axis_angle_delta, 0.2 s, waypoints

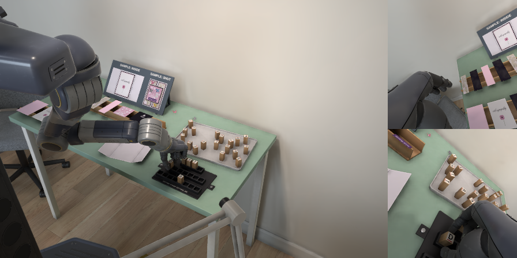R 327 -342 33, 0 0 -100, 96 -27 0, 14, tips 15 26 124, 15 67 126, 7 44 67, -10 41 60, -22 40 54. L 455 330 321, 0 0 -100, -100 0 0, 96, tips 15 12 123, 21 -106 124, 4 -106 125, -13 -107 122, -28 -104 102. Base. Camera -504 -684 801, 78 25 -57, 30 -95 0

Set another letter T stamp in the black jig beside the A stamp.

right position: 0.1 0.0 1.5; rotation: 0.36 0.30 0.88 0.6; gripper: 1.4; thumb: 0.0 0.0 0.0; index: 0.0 0.0 0.0; middle: 0.0 0.0 0.6; ring: 0.0 0.1 0.4; little: 0.1 -0.1 0.4
left position: 0.0 0.0 0.0; rotation: 0.73 -0.68 -0.05 0.1
base: 0.0 0.0 0.0
